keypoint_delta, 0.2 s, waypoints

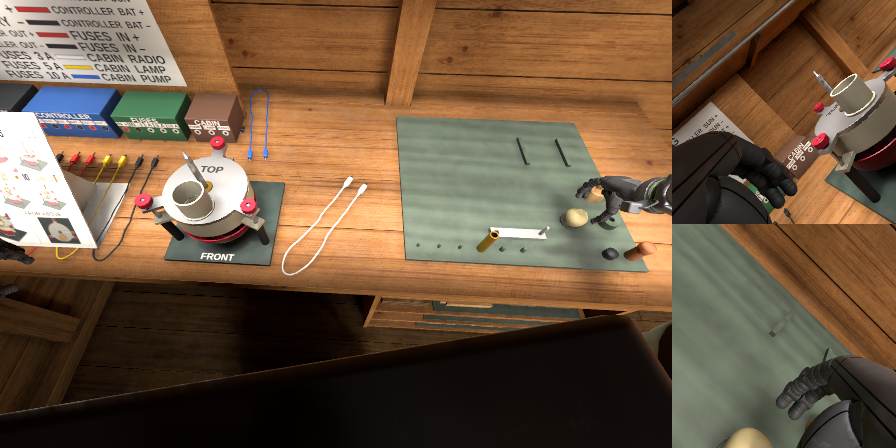R 568 548 361, -1 100 0, 3 0 100, 56, tips 13 5 104, 20 74 105, 5 74 105, -8 34 56, -17 33 50. L -478 413 154, 15 91 39, -33 42 -84, 32, tips 13 -17 105, 20 -62 105, 5 -61 105, -8 -34 56, -18 -33 50. Base. Camera 1445, 0 87 50, 100 0 0

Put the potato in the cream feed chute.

R503504500502501497502500506t500500500i500500500m500499500r500500500l500500500 L500500500501498504498502496t500500500i500499500l500500500 B500500500
